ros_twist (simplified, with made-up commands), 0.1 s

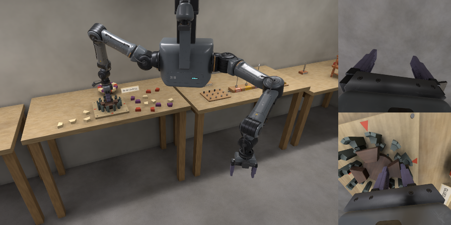R -107 -613 922, 0 0 -100, -87 -49 0, 34. L 533 339 880, 0 0 -100, 0 100 0, 94. Base. Camera 1459 113 1782, -85 -13 -51, -14 99 -2

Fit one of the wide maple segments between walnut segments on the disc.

right_twist: {linear: {x: 0.000, y: -0.001, z: 0.069}, angular: {x: 0.00, y: 0.00, z: 0.00}}
right_gripper: {position: 0.034}
left_twist: {linear: {x: 0.000, y: 0.000, z: 0.000}, angular: {x: 0.00, y: 0.00, z: 0.00}}
left_gripper: {position: 0.094}
cmd_vel: {linear: {x: 0.000, y: 0.000}, angular: {z: 0.00}}
